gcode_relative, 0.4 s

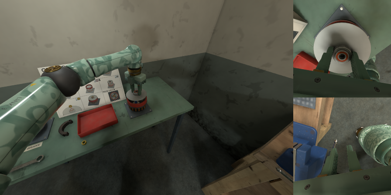R 205 -483 155, -1 -1 -100, -91 41 0, 21. L 628 154 135, -1 0 -100, -41 -91 0, 39. Base. Camera 175 14 483, 76 13 -64, 17 -99 0

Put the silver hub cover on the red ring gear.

T2 G91 G1 X-0.3 Y0.3 Z-11.3 A0.0 B0.0 C0.0 S29.3
